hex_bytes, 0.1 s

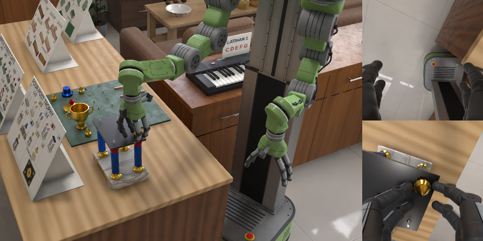R -128 984 1292, 1 100 1, 75 0 -66, 31, tips 18 -24 146, 18 24 147, -18 23 146, -18 -23 147. L 346 1048 1195, 0 100 0, -78 0 63, 126, tips 18 74 147, 18 -74 147, -18 -74 147, -18 74 147. Base. Camera 1956, 2 58 82, 100 -4 0

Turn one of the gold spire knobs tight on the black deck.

7FE8367F980A80D54FBF2800800800800800800800800800800800800800800800800800800000800800800800800800800800800800800800800800800
